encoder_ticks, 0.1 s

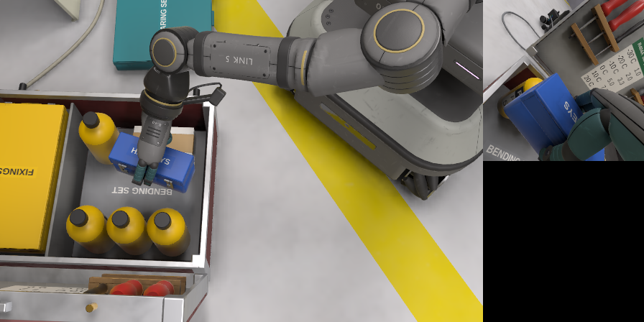R joints -18 102 -72 81 -34 -70 67, 577 -174 224, 17 -13 -98, 89 44 10, 45, tips 14 8 105, 17 67 105, 3 65 105. Torso joints 51. Camera 697 149 1047, -26 -25 -93, -69 72 0
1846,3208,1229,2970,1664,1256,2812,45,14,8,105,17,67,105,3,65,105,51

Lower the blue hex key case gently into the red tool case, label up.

1854,3222,1241,2945,1674,1274,2806,30,15,32,101,18,57,105,4,56,103,51
